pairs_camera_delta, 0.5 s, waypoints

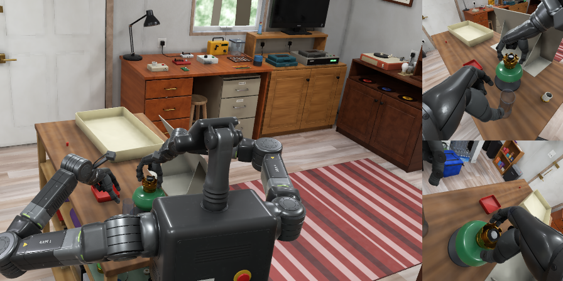R -226 150 1736, -11 90 42, -84 -31 45, 66, tips 15 6 124, 24 87 126, 6 87 126, -10 41 64, -21 39 59. L -315 178 1578, 45 77 45, 15 43 -89, 38, tips 15 -10 124, 15 -83 126, 6 -44 74, -10 -41 66, -22 -39 60. Base. Camera 1049, 10 -90 -42

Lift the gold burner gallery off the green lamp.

R: position x=+0 y=+0 z=-1 rotation rx=-3.7 ry=+32.3 rz=+14.9 grip=-1 thumb thumb_x=+0 thumb_y=+0 thumb_z=+0 index index_x=+0 index_y=+0 index_z=+0 middle middle_x=+0 middle_y=+0 middle_z=+0 ring ring_x=+0 ring_y=+0 ring_z=+2 little little_x=+0 little_y=+0 little_z=+0 | L: grip=-1 thumb thumb_x=+0 thumb_y=+0 thumb_z=+0 index index_x=+0 index_y=-1 index_z=+0 middle middle_x=+0 middle_y=+0 middle_z=+0 ring ring_x=+0 ring_y=+0 ring_z=+0 little little_x=+0 little_y=+0 little_z=+0 | base forward=+0 left=+0 turn_left=+0.0
